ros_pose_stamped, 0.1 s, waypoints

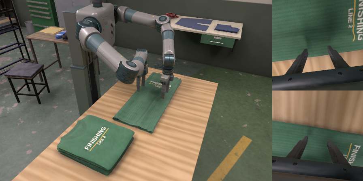R 410 -134 66, 0 0 -100, 16 99 0, 69. L 592 -164 66, 0 0 -100, 16 99 0, 70. Base. Camera 720 -1303 872, -23 79 -57, 96 29 1
right_pose: {position: {x: 0.4102, y: -0.1342, z: 0.0659}, orientation: {x: 0.080, y: 0.997, z: 0.000, w: 0.000}}
right_gripper: {position: 0.0691}
left_pose: {position: {x: 0.5924, y: -0.1636, z: 0.0658}, orientation: {x: -0.079, y: -0.997, z: -0.001, w: 0.001}}
left_gripper: {position: 0.0696}
base: {forward: 0.0000, left: 0.0000, turn_left: 0.000}

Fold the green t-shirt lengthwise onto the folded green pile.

right_pose: {position: {x: 0.4101, y: -0.1343, z: 0.0458}, orientation: {x: 0.076, y: 0.997, z: 0.003, w: 0.001}}
left_pose: {position: {x: 0.5923, y: -0.1636, z: 0.0458}, orientation: {x: -0.081, y: -0.997, z: -0.001, w: 0.002}}
